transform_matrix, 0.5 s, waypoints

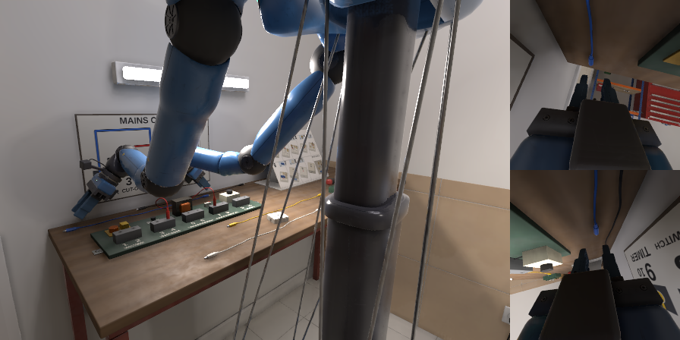R 621 -196 64, 9 -69 -72, 99 0 13, 28. L 655 263 64, 17 67 -72, -98 15 -10, 28. Base. Camera -285 513 384, 64 -74 -22, -75 -66 1
right matrix: 0.088 0.992 0.094 0.621 0.728 0.001 -0.686 -0.196 -0.680 0.129 -0.722 0.064; gripper: 0.028
left matrix: -0.045 -0.984 0.174 0.655 -0.730 0.151 0.666 0.263 -0.682 -0.097 -0.725 0.064; gripper: 0.028
base: 0.000 0.000 0.000

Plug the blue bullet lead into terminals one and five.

right matrix: -0.057 0.996 0.065 0.631 0.644 0.086 -0.760 -0.207 -0.763 -0.002 -0.647 0.051
left matrix: -0.158 -0.967 0.198 0.672 -0.627 0.253 0.737 0.278 -0.763 -0.007 -0.647 0.050
